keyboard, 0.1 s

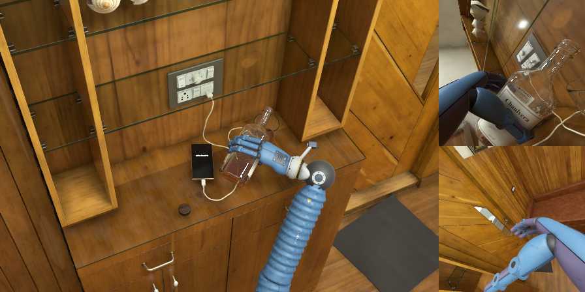R 766 777 764, -59 30 75, 81 27 52, 116, tips 15 -27 139, 23 111 142, 6 111 142, -11 111 137. L 111 1236 1021, -70 55 45, 62 78 2, 86, tips 15 12 140, 23 -88 142, 6 -90 142, -11 -90 137. Camera 1331, 3 76 64, 100 -3 0

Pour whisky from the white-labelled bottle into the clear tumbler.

L> x15
